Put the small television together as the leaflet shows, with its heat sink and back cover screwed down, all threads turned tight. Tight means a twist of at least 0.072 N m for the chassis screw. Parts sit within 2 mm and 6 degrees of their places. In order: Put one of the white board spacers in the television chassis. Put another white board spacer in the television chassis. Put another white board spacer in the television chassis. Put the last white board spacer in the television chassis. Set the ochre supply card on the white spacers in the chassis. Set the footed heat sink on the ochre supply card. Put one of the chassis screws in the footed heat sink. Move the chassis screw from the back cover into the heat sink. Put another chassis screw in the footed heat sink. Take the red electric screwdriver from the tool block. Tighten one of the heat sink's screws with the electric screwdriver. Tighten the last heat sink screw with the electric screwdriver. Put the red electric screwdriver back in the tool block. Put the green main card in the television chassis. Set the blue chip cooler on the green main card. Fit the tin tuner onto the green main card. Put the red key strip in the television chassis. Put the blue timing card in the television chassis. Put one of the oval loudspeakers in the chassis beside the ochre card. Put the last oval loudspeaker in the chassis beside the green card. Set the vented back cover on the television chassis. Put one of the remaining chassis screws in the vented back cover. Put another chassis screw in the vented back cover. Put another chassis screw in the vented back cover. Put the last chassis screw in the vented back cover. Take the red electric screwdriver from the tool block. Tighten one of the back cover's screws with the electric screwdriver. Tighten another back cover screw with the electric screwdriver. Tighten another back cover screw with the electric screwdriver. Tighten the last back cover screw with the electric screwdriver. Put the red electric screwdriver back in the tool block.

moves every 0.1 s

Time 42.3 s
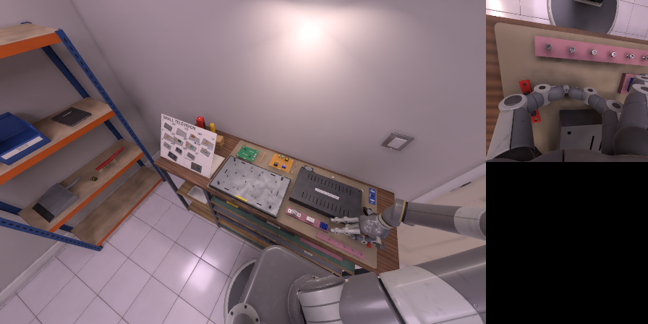C552 R637717301479597491411485542005t500484658i530621661m500512661r470621661e627567259 E528552

Rt500501499i500502498m500497498r500502498
Ri500499500r500499500
Rt500502499i500498501m500496498r500498501
Ri500499501r500499501
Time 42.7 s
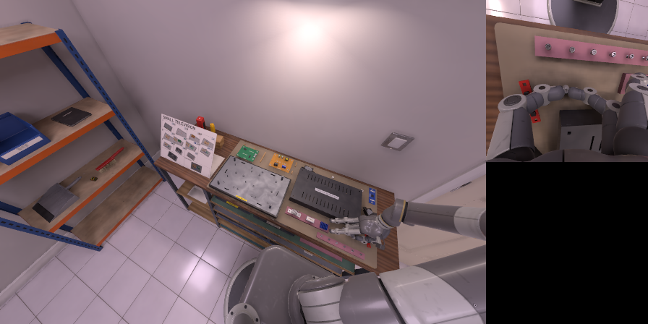C552 R637717301479597491411485542005t500484658i530615665m500512660r470615665e627567259 E528552

Ri500501499r500501499
hold
R500496500
R498489501500501500500i500498501r500498501
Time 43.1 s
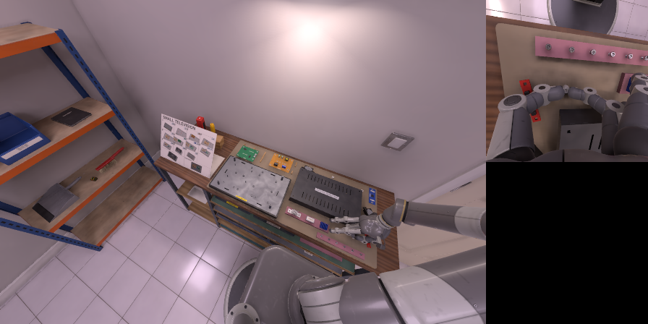C552 R637716301479597491411485542005t500483658i530617664m500512660r470617664e626567259 E528552

R493481504500502500500i500496503r500496503
R487474509500504500500
R478470517500507500500i500496503r500496503
R469469524500509501500
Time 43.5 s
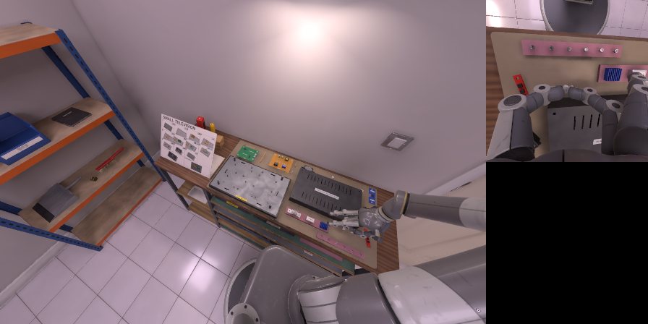C552 R629704307479597493414485550005t500483658i530612667m500511660r470612667e620558259 E528552

R461474529500511501500
R455482532500512500500
R452490535500513500500
R451495536500514501500
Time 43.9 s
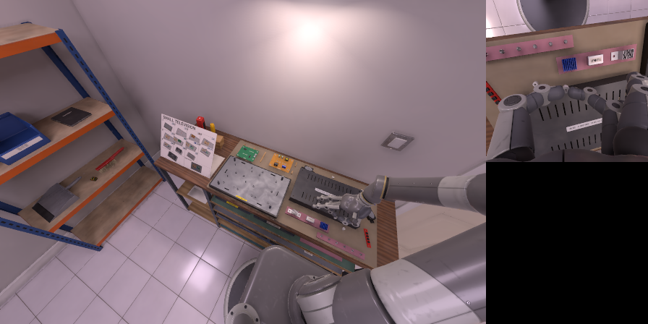C552 R610697321478597497426485565005t500483658i530611668m500511660r470611668e611550266 E528552

R451497536500515501500
R451499535500516501500
R451500536501516501500
R451500536501517500500
